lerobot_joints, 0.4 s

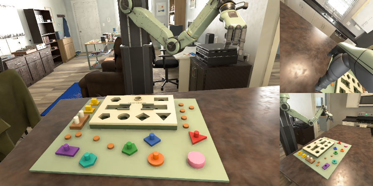R joints -56 47 94 -33 -114 35, 523 489 271, 0 0 -100, 100 0 0, 80, tips 20 -13 147, 20 121 150, 8 52 90, -13 48 80. Torso joints 703. Base. Camera 1310 123 426, -91 -8 -41, -6 100 -7
{"j1.pos": -55.7, "j2.pos": 47.1, "j3.pos": 94.2, "j4.pos": -33.1, "j5.pos": -114.3, "j6.pos": 34.5, "grip.pos": 70, "thumb_x.pos": 19.5, "thumb_y.pos": -13.1, "thumb_z.pos": 147.5, "index_x.pos": 19.9, "index_y.pos": 120.7, "index_z.pos": 149.8, "middle_x.pos": 7.9, "middle_y.pos": 52.3, "middle_z.pos": 89.9, "ring_x.pos": -13.1, "ring_y.pos": 48.4, "ring_z.pos": 79.9, "t1.pos": 703.2, "forward.pos": 0.0, "left.pos": 0.0, "turn_left.pos": 0.0}

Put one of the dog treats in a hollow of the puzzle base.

{"j1.pos": -56.1, "j2.pos": 47.0, "j3.pos": 94.6, "j4.pos": -33.4, "j5.pos": -114.6, "j6.pos": 34.5, "grip.pos": 70, "thumb_x.pos": 19.3, "thumb_y.pos": -12.8, "thumb_z.pos": 147.6, "index_x.pos": 19.7, "index_y.pos": 125.1, "index_z.pos": 148.1, "middle_x.pos": 7.7, "middle_y.pos": 52.7, "middle_z.pos": 90.1, "ring_x.pos": -13.1, "ring_y.pos": 48.3, "ring_z.pos": 80.4, "t1.pos": 703.2, "forward.pos": 68.6, "left.pos": -2.1, "turn_left.pos": -3.7}
